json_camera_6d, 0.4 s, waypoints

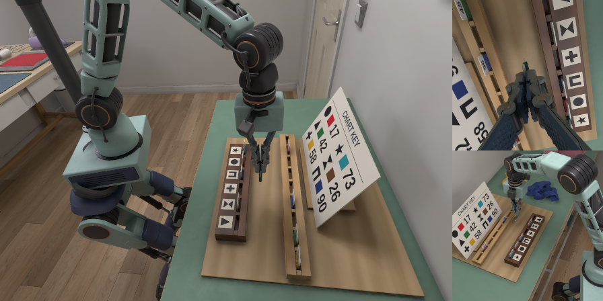R 84 34 611, 10 75 66, -99 0 16, 0. Camera 592, -9 -75 -66
{"arm": {"position": [0.084, 0.034, 0.611], "rotation": [-0.122, 0.665, -0.736, -0.987, -0.004, 0.160], "gripper": 0.000}}

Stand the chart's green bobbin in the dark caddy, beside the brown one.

{"arm": {"position": [0.024, 0.094, 0.566], "rotation": [-0.123, 0.662, -0.739, -0.987, -0.007, 0.158], "gripper": 0.000}}
